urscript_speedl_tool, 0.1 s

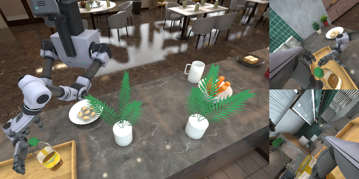R -550 743 335, 100 3 -9, -9 -6 -99, 96, tips 15 -37 107, 29 132 105, 5 133 105, -19 133 102, -45 125 82. L -479 555 348, -1 100 -3, 88 2 48, 63, tips 15 -8 124, 24 -86 125, 5 -86 125, -11 -40 66, -27 -38 59. Base. Camera 883, -2 66 75, 100 2 0

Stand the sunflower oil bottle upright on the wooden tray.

speedl(in_tool([0.033, -0.018, -0.104, 0.00, 0.00, 0.00]), a=5) # right
rq_move(0) # right
set_thumb([0.000, 0.000, 0.000]) # right
set_index([0.000, 0.000, 0.000]) # right
set_middle([0.000, 0.000, 0.000]) # right
set_ring([0.000, 0.000, 0.000]) # right
set_little([0.000, 0.000, 0.000]) # right
speedl(in_tool([0.027, 0.032, -0.071, 0.29, -0.16, -0.01]), a=5) # left
rq_move(87) # left
set_thumb([0.000, 0.000, 0.000]) # left
set_index([0.000, 0.000, 0.000]) # left
set_middle([0.000, 0.000, 0.000]) # left
set_ring([0.000, 0.000, 0.000]) # left
set_little([0.000, 0.000, 0.000]) # left
set_base([0.000, 0.000, 0.00])
